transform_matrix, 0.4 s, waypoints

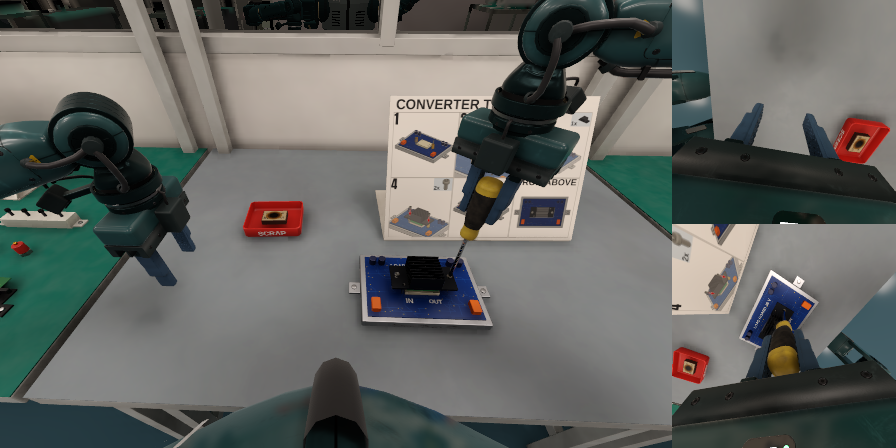R 407 -203 1005, -1 -1 -100, -74 -67 1, 29. L 380 245 921, 0 0 -100, 100 -4 0, 56. Base. Head 0 43. Camera 111 0 1249, 73 0 -68, 0 -100 0
right matrix: 0.670 -0.742 -0.009 0.407 -0.742 -0.670 -0.005 -0.203 -0.002 0.010 -1.000 1.005; gripper: 0.029
left matrix: 0.042 0.999 0.003 0.380 0.999 -0.042 -0.003 0.245 -0.003 0.003 -1.000 0.921; gripper: 0.056
base: 0.000 0.000 0.000
head: 0.000 0.750

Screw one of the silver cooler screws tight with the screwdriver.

right matrix: -0.087 -0.996 -0.004 0.408 -0.996 0.087 -0.005 -0.204 0.005 0.003 -1.000 1.004; gripper: 0.000
left matrix: 0.042 0.999 0.001 0.381 0.999 -0.042 -0.003 0.245 -0.003 0.002 -1.000 0.921
